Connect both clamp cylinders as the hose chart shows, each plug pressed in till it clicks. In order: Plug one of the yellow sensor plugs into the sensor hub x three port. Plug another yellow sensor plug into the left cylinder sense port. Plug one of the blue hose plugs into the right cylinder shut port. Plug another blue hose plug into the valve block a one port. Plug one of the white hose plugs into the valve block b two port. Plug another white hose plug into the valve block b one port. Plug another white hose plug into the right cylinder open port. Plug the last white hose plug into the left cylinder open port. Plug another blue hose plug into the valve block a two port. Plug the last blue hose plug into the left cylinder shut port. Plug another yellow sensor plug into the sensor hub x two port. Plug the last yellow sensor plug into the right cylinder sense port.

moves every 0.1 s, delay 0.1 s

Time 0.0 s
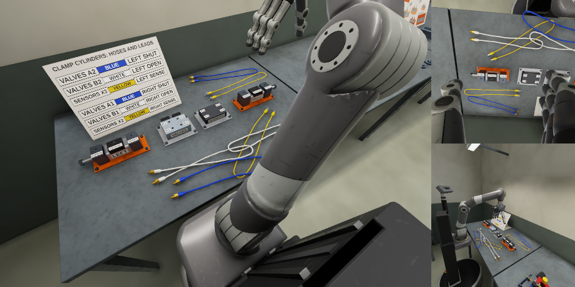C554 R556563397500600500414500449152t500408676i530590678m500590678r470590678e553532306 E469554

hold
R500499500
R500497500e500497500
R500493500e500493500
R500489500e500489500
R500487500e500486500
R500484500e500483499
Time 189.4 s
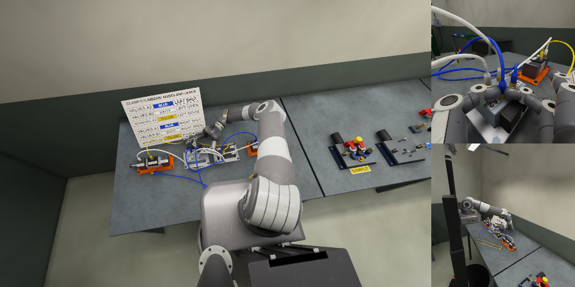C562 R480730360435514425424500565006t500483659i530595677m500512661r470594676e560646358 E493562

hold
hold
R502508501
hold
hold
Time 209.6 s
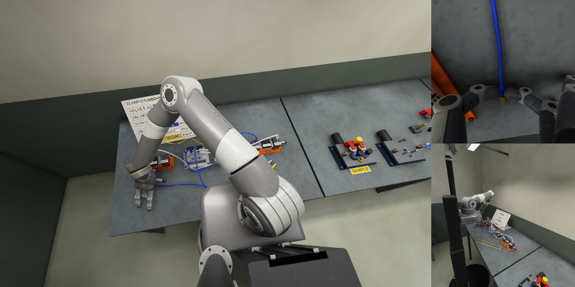C562 R415745312485599498488497401006t500483657i530616664m500512659r470605671e481600342 E493562

R500460502r500495502
R501446504501501500500
R503441506500505497500r500497501e521460499
R504441507499509494500r500497501e521465498
R503441508499512492500e518467495
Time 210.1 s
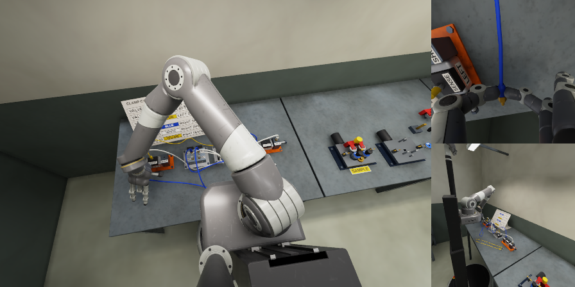C562 R415722314486599501485499401006t500483657i530606672m500512659r470597675e488582341 E493562

R503440508498514490500
R504440509497517488500
R504441510496519487500
R504442512494522487500
R505444512493524486500e505489494
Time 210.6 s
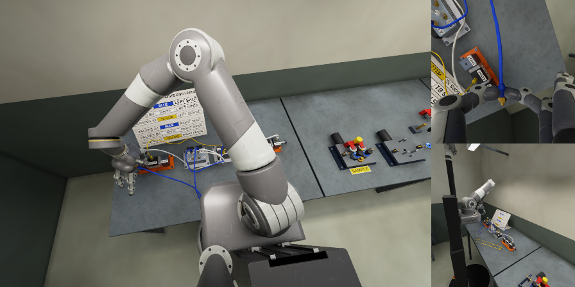C562 R418690319503600499458500409006t500483657i530606672m500512659r470595676e496565336 E493562

R505450513491525485500
R505457514489526485500
R505467514488527487500
R506475513487527488500
R507483514485527489500
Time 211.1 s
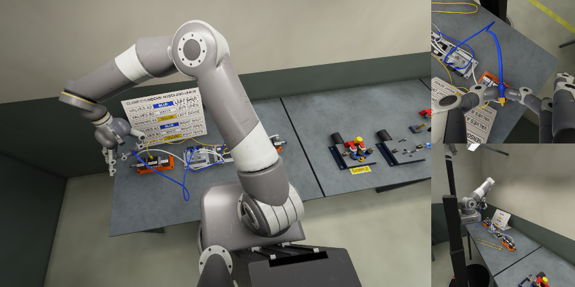C562 R422664326521595475421502439006t500483657i530606672m500512659r470595676e499562335 E493562

R506491514485527491500
R506498514484527492500
R507503514483527494500
R507509514483526496500e525525526
R507515514483526498500
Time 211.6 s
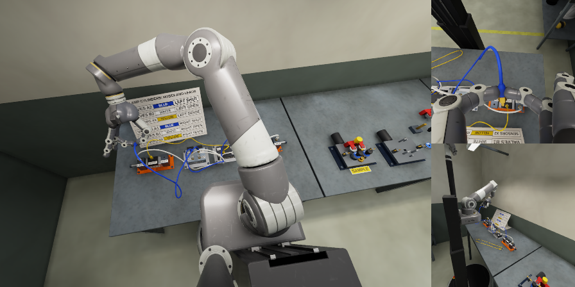C562 R425659332513579440401505484006t500483657i530606672m500512659r470595676e504571344 E493562

R506521513484527500500
R506527512484527501500
R507531512485525503500
R507535512486524504500
R506537511487524505500
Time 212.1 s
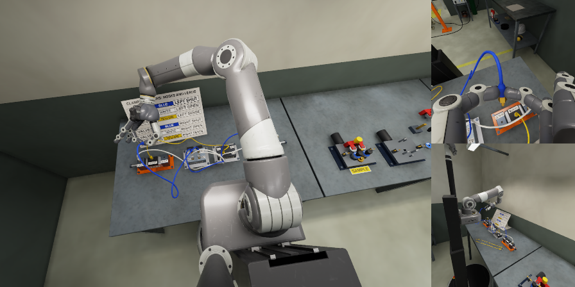C562 R427672339479558421405507531006t500483657i530606672m500512659r470595676e522586357 E493562

R506540510488523506500
R506543510489522507500
R505546510490521507500
R505549509491520507500
R505550508493518507500
